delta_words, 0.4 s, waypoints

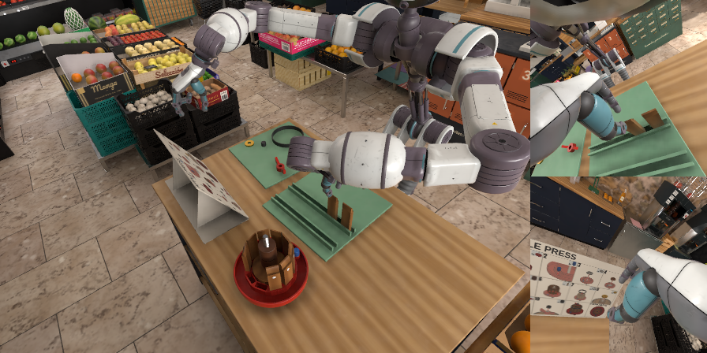R -333 603 1039, 0 100 0, -97 0 -24, 43, tips 21 14 154, 21 101 155, 8 54 93. L 151 776 748, 3 100 3, -72 4 -70, 12, tips 21 -35 153, 23 -81 155, 8 -54 93. Base. Camera 1806, -7 68 73, 99 10 0

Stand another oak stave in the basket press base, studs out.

R right 0 open 1t500500500i500500500m500500500 L right 1 down 50 away 2 cw 1 close 1t500500500i500500500m500500500 B500500500
